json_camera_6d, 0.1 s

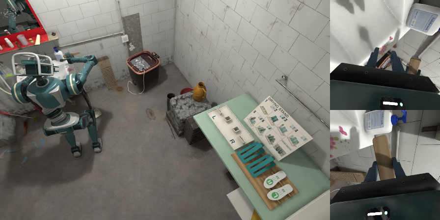R -1061 -603 2138, -44 -45 77, -29 -74 -60, 39. L -1188 -452 2133, 26 -17 95, 12 -97 -21, 34. Base. Camera 2292, 0 -56 -83
{"right": {"position": [-1.061, -0.603, 2.138], "rotation": [-0.847, 0.495, -0.196, -0.294, -0.742, -0.602], "gripper": 0.039}, "left": {"position": [-1.188, -0.452, 2.133], "rotation": [-0.959, -0.163, 0.231, 0.115, -0.972, -0.206], "gripper": 0.034}, "base": [0.000, 0.000, 0.000]}

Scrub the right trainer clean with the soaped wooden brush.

{"right": {"position": [-1.036, -0.602, 2.136], "rotation": [-0.901, 0.283, -0.329, -0.152, -0.916, -0.371], "gripper": 0.030}, "left": {"position": [-1.189, -0.451, 2.133], "rotation": [-0.959, -0.165, 0.232, 0.119, -0.973, -0.200], "gripper": 0.034}, "base": [0.000, 0.000, 0.000]}
